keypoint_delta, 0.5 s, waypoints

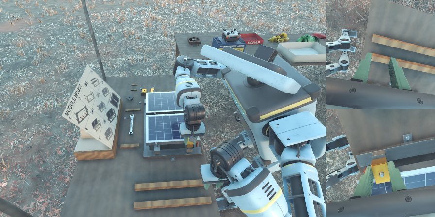R 133 723 521, 0 100 0, -100 0 -8, 29. L 181 655 275, -1 100 0, -100 -1 -9, 34. Base. Camera 1643, 0 69 73, 100 0 0

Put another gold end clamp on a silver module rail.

R500505500515499501485499499 L500500500500500500500500500 B500500500
